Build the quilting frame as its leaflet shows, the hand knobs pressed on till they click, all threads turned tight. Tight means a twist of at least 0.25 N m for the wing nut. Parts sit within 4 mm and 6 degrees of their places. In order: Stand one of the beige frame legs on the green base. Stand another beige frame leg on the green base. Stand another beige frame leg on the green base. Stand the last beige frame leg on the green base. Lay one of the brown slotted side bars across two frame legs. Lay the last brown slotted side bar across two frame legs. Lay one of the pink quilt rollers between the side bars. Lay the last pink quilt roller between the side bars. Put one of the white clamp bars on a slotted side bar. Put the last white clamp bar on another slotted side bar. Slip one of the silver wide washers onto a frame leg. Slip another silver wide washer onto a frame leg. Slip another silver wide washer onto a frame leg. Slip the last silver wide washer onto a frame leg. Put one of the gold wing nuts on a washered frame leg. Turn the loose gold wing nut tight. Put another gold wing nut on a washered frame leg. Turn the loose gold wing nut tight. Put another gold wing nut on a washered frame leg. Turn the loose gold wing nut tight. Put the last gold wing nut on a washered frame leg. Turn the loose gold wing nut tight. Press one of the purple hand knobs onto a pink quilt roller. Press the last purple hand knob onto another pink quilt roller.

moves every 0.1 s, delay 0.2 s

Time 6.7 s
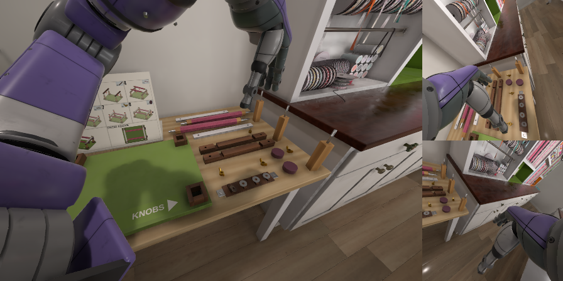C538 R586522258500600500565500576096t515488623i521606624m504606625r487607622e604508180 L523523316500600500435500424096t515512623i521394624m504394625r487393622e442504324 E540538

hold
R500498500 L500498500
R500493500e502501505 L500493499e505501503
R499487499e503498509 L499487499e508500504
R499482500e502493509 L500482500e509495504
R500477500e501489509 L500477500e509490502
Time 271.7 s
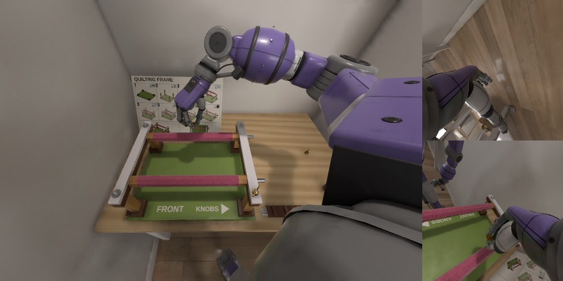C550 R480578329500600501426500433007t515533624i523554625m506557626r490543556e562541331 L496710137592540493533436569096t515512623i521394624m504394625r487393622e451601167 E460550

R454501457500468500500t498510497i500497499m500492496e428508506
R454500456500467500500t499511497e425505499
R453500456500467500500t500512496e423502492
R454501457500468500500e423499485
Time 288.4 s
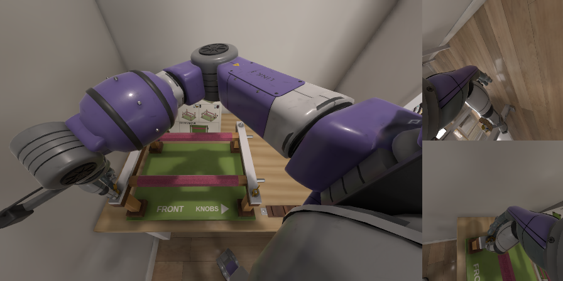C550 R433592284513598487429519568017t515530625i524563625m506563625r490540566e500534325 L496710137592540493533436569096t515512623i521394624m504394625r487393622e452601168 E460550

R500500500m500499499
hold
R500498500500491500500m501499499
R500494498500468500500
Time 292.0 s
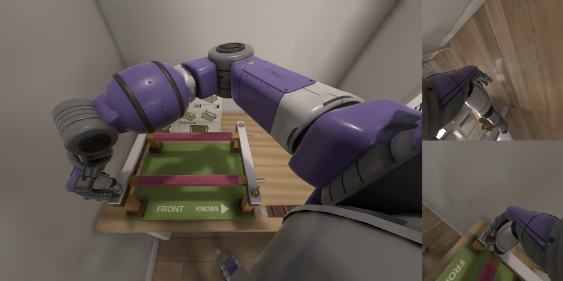C550 R434592283519598499402519505018t515530624i524563625m506564625r490540566e507535329 L496710137592540493533436569096t515512623i521394624m504394625r487393622e451601168 E460550

R499499503501563500500
R500499502501550500500e474505484
R500500501501526500500
Rt501502500m500498500
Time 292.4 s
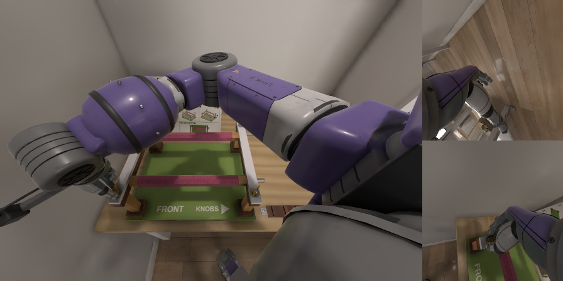C550 R433592284511598485440519578018t515530625i524563625m506564625r490540566e497539323 L496710137592540493533436569096t515512623i521394624m504394625r487393622e451601168 E460550

hold
Rt501503500
R500498499500486499500m500498499
R500493498500463499500t501503499
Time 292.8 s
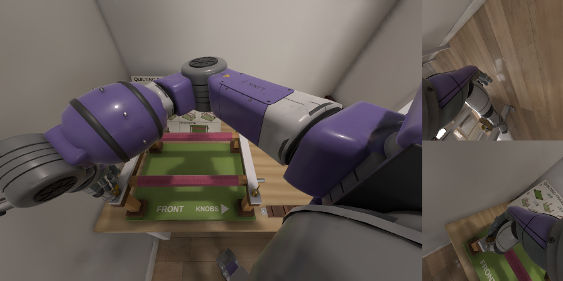C550 R433592284509598484451518585018t515530625i524563625m506563626r490540566e496538322 L496710137592540493533436569096t515512623i521394624m504394625r487393622e451601168 E460550

R501489498499445500500t501502499e527487517
R502488497499440500500t500500499m500501500e528487516
R502490497499439501500t499498500e526492513
R501495497499439501500e521497509
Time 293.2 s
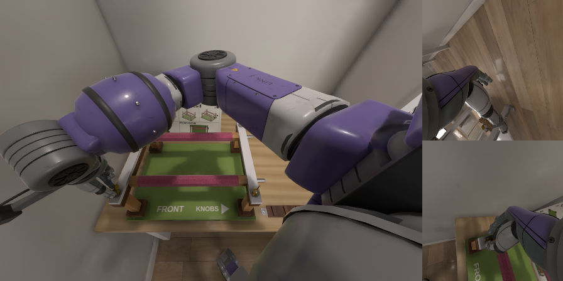C550 R433589283517598491414519547014t516533624i524563625m506561625r490540566e505534327 L496710137592539493533436569096t515512623i521394624m504394625r487393622e451601168 E460550

R502499499499440501500
R502500500499443501500
R503500500499443500500
R502500500499442500500
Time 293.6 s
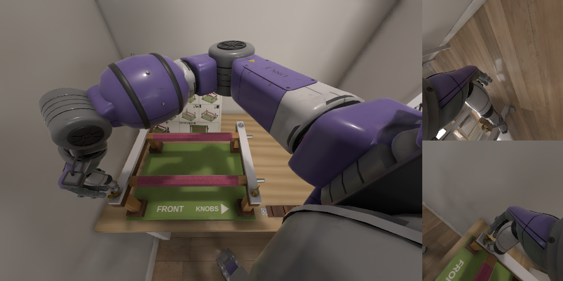C550 R434587283517598507408519465016t515531624i524563625m506563625r490540566e510534330 L496711137592540493533436569096t515512623i521394624m504394625r487393622e452601168 E460550

R502500500500440500500
R502500501500440500500
R503500501500438500500e471502485
R502500502500438500500
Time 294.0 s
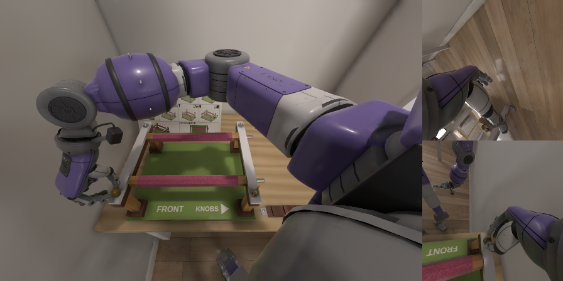C550 R435587284509598516454518413017t515531624i524563625m506563625r490540566e506537328 L496710137592540493533436569096t515512623i521394624m504394625r487393622e452601168 E460550

R501500503500437500500
R500501503501437500500e470494479
R500505503501444500500e476488482
R500511502501465500500e485489489
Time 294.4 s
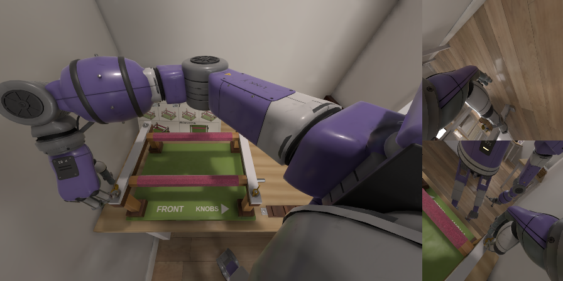C550 R435587284492598516538518409017t515531624i524563625m506563625r490540566e494538321 L496710137592540493533436569096t515512623i521394624m504394625r487393622e451601168 E460550

R500515501501493499500e495498496
R501511499501525499500e509505507
R500504498501549500500e521510515
R500501498500561500500e529510520
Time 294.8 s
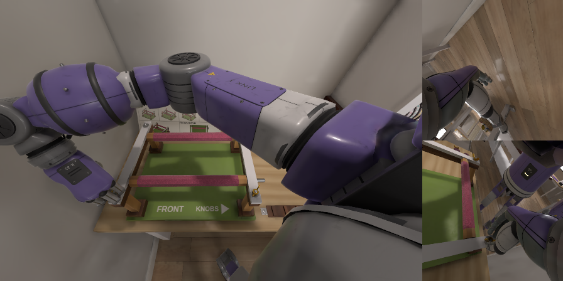C550 R435592285486598511575518436017t515531624i524563625m506563625r490540566e489536317 L496710137592540493533436569096t515512623i521394624m504394625r487393622e451601168 E460550

R499500498500562500500
R498500498500563500500t501500500
R497500498500562501500e531496518
R497500499500562501500t502501500m500499500
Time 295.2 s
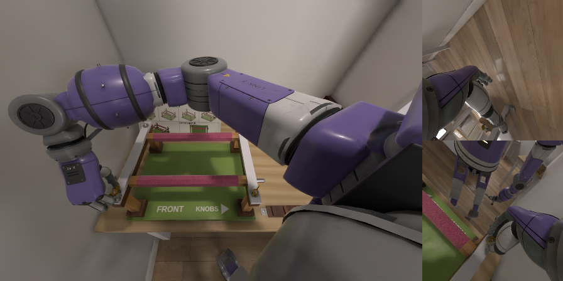C550 R435592284500598519503519402018t514530624i524563625m506564625r490540566e500539325 L496710137592540493533436569096t515512623i521394624m504394625r487393622e452601168 E460550

R498500500500561501500t502501500
R497500500499557501500
R497499500499555501500e509484505
R497500501500554500500m499499500
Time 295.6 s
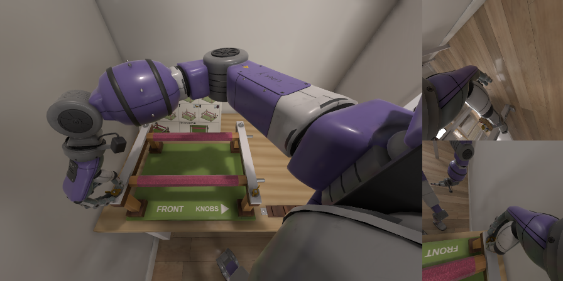C550 R434592283513598515435519427018t514530624i524563625m507564625r490540566e508536329 L496710137592540493533436569096t515512623i521394624m504394625r487393622e452601168 E460550

R498500501500554500500
R498500502500558500500e487498495
R498500503500560501500m500498500
R498500503500561500500
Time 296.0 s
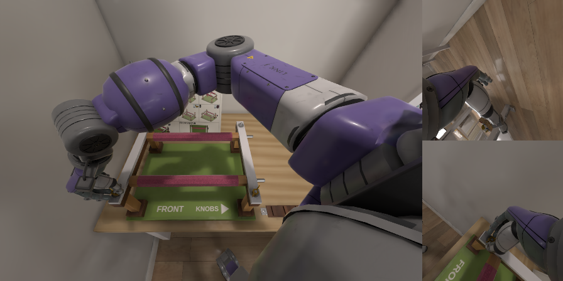C550 R434592283519598499402519503018t515530624i524563625m506564625r490540566e507532329 L496710137592540493533436569096t515512623i521394624m504394625r487393622e451601168 E460550

R499500503500562500500t501501500e470505483
R499500502501552500500
R500500501501528500500
Rt501502500
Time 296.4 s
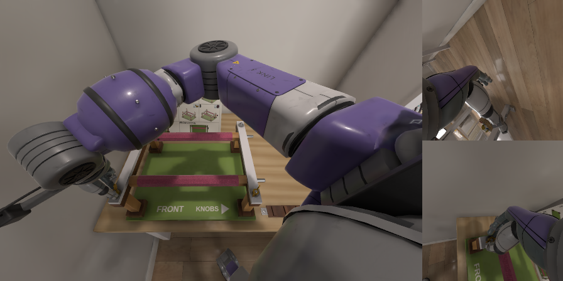C550 R433592284511598485438519576018t515530625i524563625m506563626r490540566e497533323 L496710137592540493533436569096t515512623i521394624m504394625r487393622e451601168 E460550

hold
Rt501503499
R500498499500489500500
R500494498500466500500
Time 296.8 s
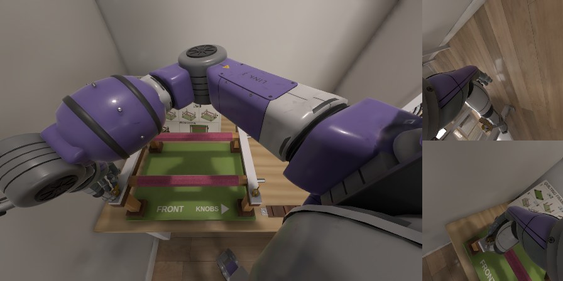C550 R433592284509598484450518585018t515530625i524563625m506563626r490540566e496534322 L496710137592540493533436569096t515512623i521394624m504394625r487393622e451601167 E460550

R500489498500447500500m500499499e527487516
R501488497500438500500t500500501e529486516
R502490497499438500500t499499500m500501500e527491513
R503495497499441500500e522499510
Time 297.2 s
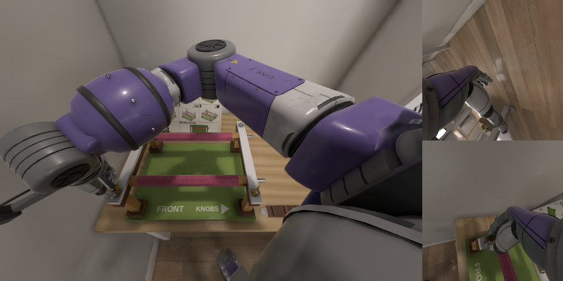C550 R433590283515598489421518558015t516532624i524563625m506562625r490540566e501531326 L496710137592540493533436569096t515512623i521394624m504394625r487393622e451601168 E460550

R502497499499442501500t499499500e515502506
R502500499499444500500
R502500500499443500500
R502500500499443500500
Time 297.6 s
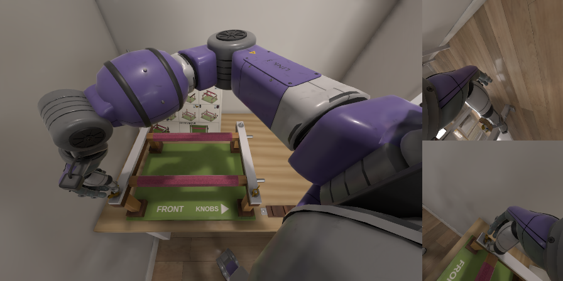C550 R434588283518598506407519469017t515531624i524563625m506563625r490540566e510530330 L496710137592540492533436569096t515512623i521394624m504394625r487393622e452601168 E460550

R502500500499441500500
R503500500499439500500
R502500501500438500500e472505485
R502500502500437501500
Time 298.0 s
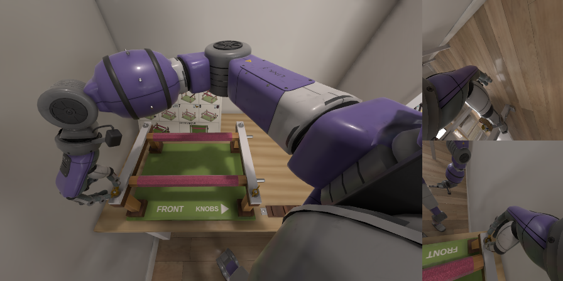C550 R435588283508598516459518411017t515531624i524563625m506563625r490540566e504535327 L496710137592540493533436569096t515512623i521394624m504394625r487393622e452601168 E460550

R501500503500437500500
R501502503501438500500e469496479
R500504503501440500500
R500509502501461500500
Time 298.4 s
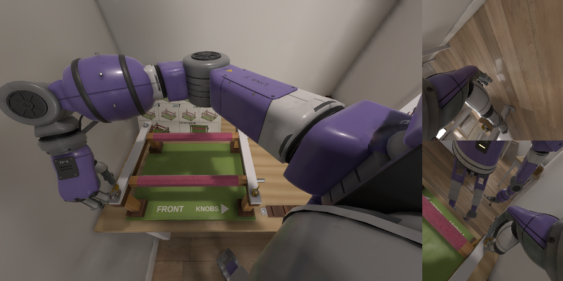C550 R435587284492599515544517412017t515531624i524563625m506563625r490540566e492536319 L496710137592540493533436569096t515512623i521394624m504394625r487393622e452601168 E460550

R500515501501486499500
R500513500501519500500
R500506499501545500500e518505514
R500501498501559500500e527502520
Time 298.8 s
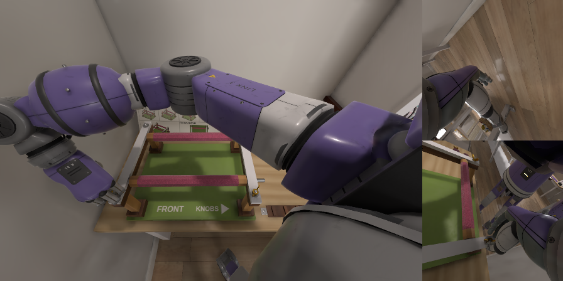C550 R435591285486598510578517440017t515531624i524563625m506563625r490540566e488537316 L496710137592540493533436569096t515512623i521394624m504394625r487393622e452601168 E460550

R499499498501563500500
R498500498500563500500e532500520
R498500499499563500500t502501500
R498500499499561501500
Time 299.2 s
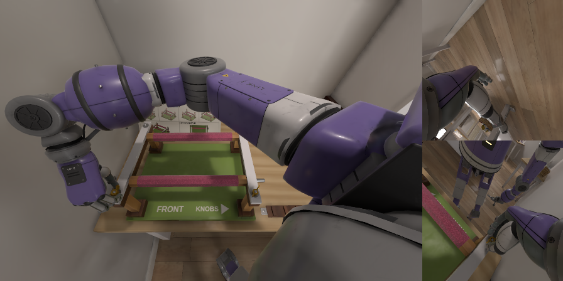C550 R435592284497598519518519403018t514530625i524563625m506564625r490540566e497538322 L496710137592540493533436569096t515512623i521394624m504394625r487393622e452601168 E460550

R497499499500559501500e523489512
R497499500500557501500
R497500500500556500500m500498500
R498500501499555500500e504500502
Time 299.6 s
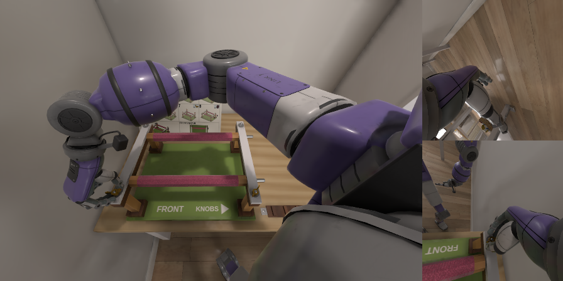C550 R434593283512598515439519423018t514530625i524563625m506564626r490540566e507536328 L496710137592540493533436569096t515512623i521394624m504394625r487393622e452601168 E460550

R497500501500557501500m500498499
R498500502500560501500m500498499
R498500502500562500500t501501499m500498499
R498500503500561500500e474503487
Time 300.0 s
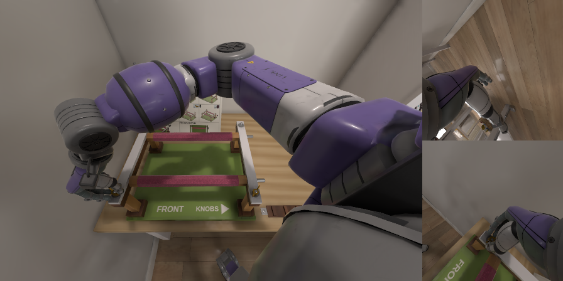C550 R434592283519598502402519490018t515530625i524563625m507564626r490540566e509534329 L496710137592539493533436569096t515512623i521394624m504394625r487393622e451601168 E460550

R498500503501562500500m499497499
R499499503501553500500
R500499501500531500500t501501500i500501501
Rt501505499i500499500r500500499
